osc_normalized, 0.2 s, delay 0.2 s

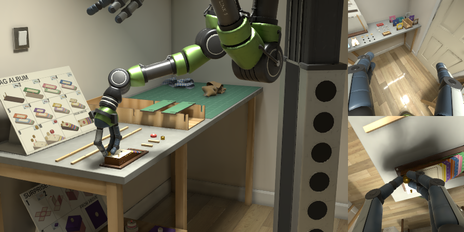R 519 -120 51, -2 -1 -100, -68 -73 2, 7, tips 0 -14 146, 12 10 146, -12 11 146. L 490 419 523, 76 31 -57, 38 -92 1, 126, tips 0 75 145, 12 -74 147, -12 -74 147. Base. Camera 447 1435 547, -9 -97 -24, -100 10 0

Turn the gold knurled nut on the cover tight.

[0.003, -0.003, 0.003, 0.005, -0.005, -0.123, 1.00, 0.000, 0.000, 0.000, 0.000, 0.000, 0.000, 0.000, 0.000, 0.000, 0.000, 0.000, 0.000, 0.000, 0.000, 0.000, -1.00, 0.000, 0.000, 0.000, 0.000, 0.000, 0.000, 0.000, 0.000, 0.000, 0.000, 0.000, 0.000]
